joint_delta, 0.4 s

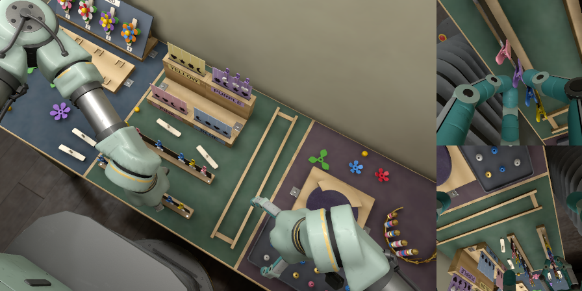R joints 78 59 -75 136 -125 106 94, 365 -219 199, 6 17 -98, -62 78 9, 135, tips 0 -76 146, 65 37 147, -65 38 146. L joints 90 19 -115 132 -132 86 90, 315 62 87, 0 0 -100, 100 1 0, 9, tips 0 25 146, 6 -1 147, -6 -2 146. Torso joints 409. Base. Camera 224 -139 897, 32 16 -93, 51 -86 3

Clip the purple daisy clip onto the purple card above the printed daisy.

R500500500500500500500501t500500500i500500500m500500500 L500500500500500500500513t500474487i467517470m533517470 B500500500
